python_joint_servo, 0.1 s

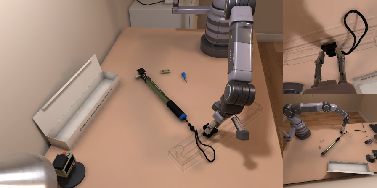R joints -1 82 39 -13 71 139, 575 -29 799, -20 -22 -95, 74 -67 0, 31. Camera 1085 -83 1406, -70 -24 -67, -24 97 -10
arm.servo_j([-0.024, 1.436, 0.685, -0.228, 1.243, 2.425])
arm.gripper.move(0.031)

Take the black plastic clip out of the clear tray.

arm.servo_j([-0.024, 1.443, 0.680, -0.228, 1.241, 2.425])
